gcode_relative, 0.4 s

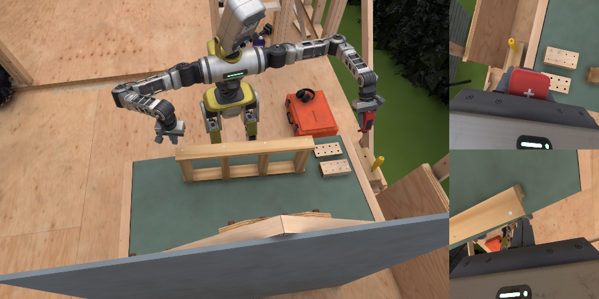R 360 -333 299, 0 0 -100, -34 -94 0, 0. L 452 529 231, 52 7 -85, -9 -99 -14, 42. Base. Camera 1069 -250 1317, -51 9 -85, 24 97 -4

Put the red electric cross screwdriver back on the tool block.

T1 G91 G1 X0.0 Y0.0 Z0.0 A0.0 B0.0 C0.0 S5.0
T2 G91 G1 X29.9 Y53.2 Z-61.5 A-4.6 B6.0 C1.8 S19.9
